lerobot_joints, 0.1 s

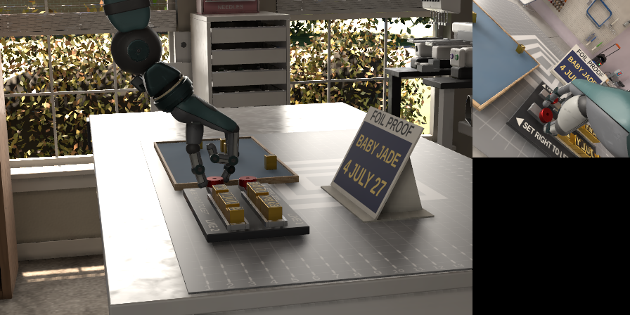R joints 90 71 98 -26 0, 79 -549 48, 0 0 -100, 1 -100 0, 13, tips 3 28 125, 28 67 126, 7 43 70. Torso joints 969. Base. Camera -1122 -360 348, 96 -18 -22, -19 -98 -2
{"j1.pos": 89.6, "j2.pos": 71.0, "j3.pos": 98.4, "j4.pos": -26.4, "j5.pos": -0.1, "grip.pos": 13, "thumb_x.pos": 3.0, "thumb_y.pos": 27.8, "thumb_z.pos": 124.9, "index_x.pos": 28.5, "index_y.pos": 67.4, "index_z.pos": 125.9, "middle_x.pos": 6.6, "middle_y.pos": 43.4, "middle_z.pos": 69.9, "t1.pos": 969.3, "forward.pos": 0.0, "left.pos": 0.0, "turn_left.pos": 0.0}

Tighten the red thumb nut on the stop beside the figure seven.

{"j1.pos": 89.6, "j2.pos": 71.0, "j3.pos": 98.4, "j4.pos": -26.4, "j5.pos": -0.1, "grip.pos": 0, "thumb_x.pos": 2.2, "thumb_y.pos": 38.3, "thumb_z.pos": 123.8, "index_x.pos": 29.6, "index_y.pos": 57.3, "index_z.pos": 124.3, "middle_x.pos": 6.6, "middle_y.pos": 43.4, "middle_z.pos": 70.0, "t1.pos": 969.3, "forward.pos": 0.1, "left.pos": 0.0, "turn_left.pos": 0.0}
